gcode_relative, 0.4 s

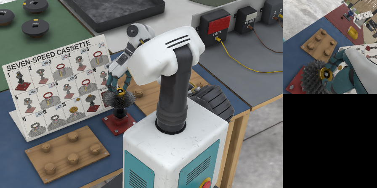R 508 -341 170, 1 2 -100, 15 99 3, 27, tips 16 28 123, 24 69 124, 6 70 125, -10 40 63, -21 39 57. Base. Camera -472 590 1296, 52 -56 -65, -71 -70 3

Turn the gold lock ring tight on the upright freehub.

G91 G1 X-0.3 Y0.2 Z0.2 A-0.2 B0.0 C-24.6 S7.7
M100 (thumb) 0.1 3.1 -1.0
M100 (index) -0.6 -2.7 -0.2
M100 (middle) 0.2 -2.3 -0.4
M100 (ring) 0.1 -0.1 -4.3
M100 (little) 0.1 0.6 -3.4
